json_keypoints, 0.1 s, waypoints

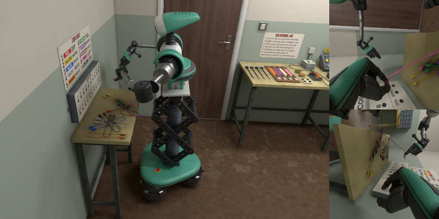R 431 -317 980, 71 25 -66, -34 94 -1, 10, tips 15 29 124, 15 65 126, 6 44 74, -10 40 66, -22 39 60. L 394 37 1024, 64 -37 -67, 42 90 -9, 0, tips 16 -37 124, 16 -58 126, 7 -45 63, -10 -43 56, -22 -42 51. Base. Camera 35 1625 1768, 1 -85 -52, -100 -3 4
{"right": {"points": [345.3, -347.2, 1058.8, 435.8, -331.4, 980.2, 425.7, -303.3, 979.9], "thumb": [14.7, 29.2, 124.3], "index": [15.3, 64.5, 125.6], "middle": [6.4, 43.7, 74.5], "ring": [-10.1, 40.2, 66.0], "little": [-21.6, 39.4, 59.7]}, "left": {"points": [317.4, 80.9, 1105.1, 398.5, 45.9, 1023.3, 390.1, 27.9, 1025.1], "thumb": [15.7, -37.2, 123.8], "index": [15.9, -57.6, 126.2], "middle": [6.6, -44.9, 62.7], "ring": [-10.5, -43.2, 55.6], "little": [-22.3, -42.4, 50.6]}, "base": [0.0, 0.0, 0.000]}

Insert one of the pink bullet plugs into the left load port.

{"right": {"points": [345.0, -346.6, 1058.5, 435.6, -331.5, 980.0, 425.9, -303.4, 979.8], "thumb": [14.6, 29.3, 124.3], "index": [14.6, 64.3, 125.5], "middle": [6.3, 43.5, 74.2], "ring": [-10.2, 40.2, 65.3], "little": [-21.4, 39.4, 59.8]}, "left": {"points": [333.6, 76.8, 1071.4, 419.2, 59.0, 988.6, 413.8, 39.6, 989.6], "thumb": [19.7, -64.1, 111.2], "index": [21.8, -28.9, 112.5], "middle": [6.5, -44.9, 62.7], "ring": [-10.7, -43.4, 55.4], "little": [-21.3, -41.0, 51.5]}, "base": [0.0, 0.5, 0.000]}
